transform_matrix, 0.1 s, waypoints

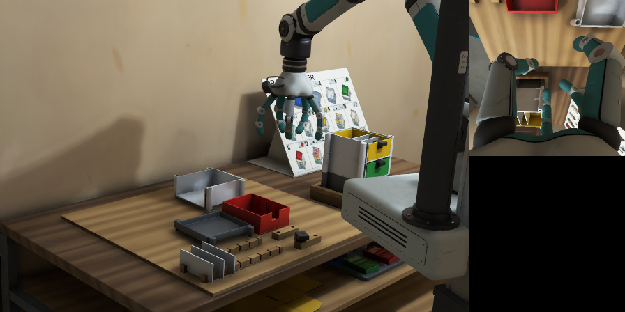R 652 80 1005, -2 0 -100, 86 -51 -1, 53, tips 0 -37 146, 70 -22 147, 20 27 147, -20 27 147, -69 -22 147. Base. Camera -932 890 1447, 89 -37 -28, -37 -93 5
matrix: 0.507 0.862 -0.017 0.652 0.862 -0.507 0.001 0.080 -0.008 -0.015 -1.000 1.005; gripper: 0.053; thumb: 0.000 -0.037 0.146; index: 0.070 -0.022 0.147; middle: 0.020 0.027 0.147; ring: -0.020 0.027 0.147; little: -0.069 -0.022 0.147
base: 0.000 0.000 0.000

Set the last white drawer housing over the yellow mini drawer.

matrix: 0.735 0.678 -0.009 0.686 0.679 -0.735 0.003 0.149 -0.005 -0.008 -1.000 0.975; middle: 0.019 0.027 0.147; little: -0.070 -0.022 0.147
base: 0.000 0.001 0.000
